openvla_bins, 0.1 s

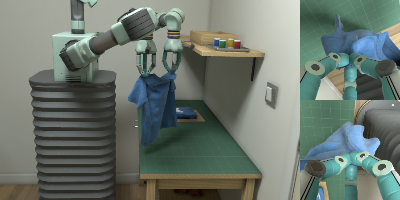R -20 -119 1328, -2 96 28, -91 -13 39, 0, tips 0 -5 147, 6 3 148, -8 6 146. L 107 -145 1428, -2 96 28, 11 28 -95, 2, tips 0 7 147, 6 -6 148, -10 -5 145. Base. Camera 672, 3 -96 -28

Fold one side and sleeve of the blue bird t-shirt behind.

127 128 128 128 139 131 66 128 128 128 128 128 128 128 128 128 131 130 122 127 138 131 58 128 128 128 128 128 128 128 128 128 128 128 128
